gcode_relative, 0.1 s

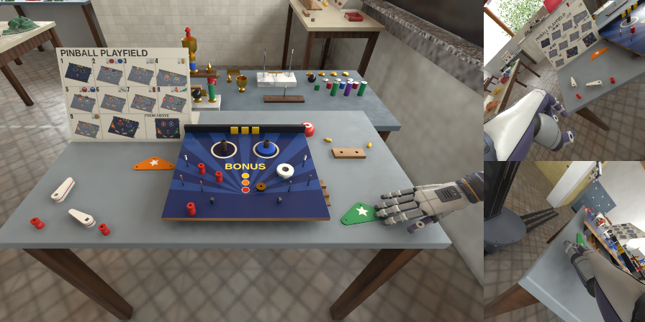R 366 -531 773, 14 12 -98, 13 98 14, 31, tips 55 104 74, 28 143 97, 6 156 98, -17 144 99, -40 123 85. L 377 438 1007, 0 0 -100, -99 11 0, 15, tips 16 -26 124, 15 -68 126, 6 -44 74, -10 -40 66, -21 -39 60. Base. Head -13 44. Camera 129 -17 1331, 70 -16 -69, -22 -98 0

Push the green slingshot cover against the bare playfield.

T1 G91 G1 X11.2 Y-2.8 Z0.0 A0.0 B0.0 C0.0 S15.7
